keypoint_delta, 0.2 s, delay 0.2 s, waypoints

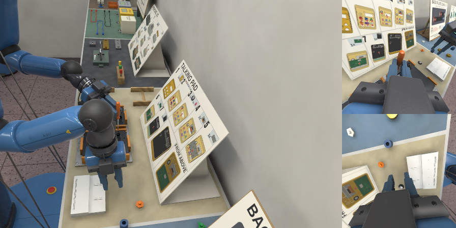R -92 588 471, 15 99 -2, -97 15 -20, 29. L -128 544 738, 79 34 -51, -55 1 -84, 13. Base. Camera 667, 7 58 81, 99 -12 0

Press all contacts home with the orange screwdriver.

R502500500496501500496499500 L502499492507500512493500490 B501500500
